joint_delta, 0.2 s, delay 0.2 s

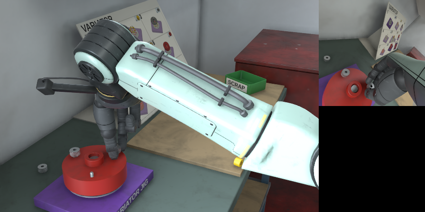R joints -6 14 98 -35 -95 61, 613 -51 893, 0 0 -100, 45 -89 0, 10, tips 20 42 148, 31 71 150, 7 71 150, -13 48 76. Torso joints 706. Camera 238 451 1278, 44 -79 -43, -88 -48 0

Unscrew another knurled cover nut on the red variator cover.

R573434588676652156490t500516494i498491496m500491496r500501495
